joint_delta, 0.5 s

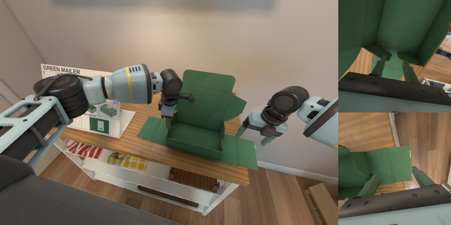R joints 100 41 -85 88 86 -84 48, 544 -219 84, 1 10 -99, -1 -99 -10, 91. L joints 104 25 -92 81 85 -86 -29, 549 124 82, 0 1 -100, -100 -6 0, 45. Torso joints 461. Base. Head 15 44. Camera 157 21 532, 69 19 -69, 26 -97 0

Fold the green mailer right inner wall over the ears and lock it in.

R441486473466449551490500 L495498497494500502496501 B500500500
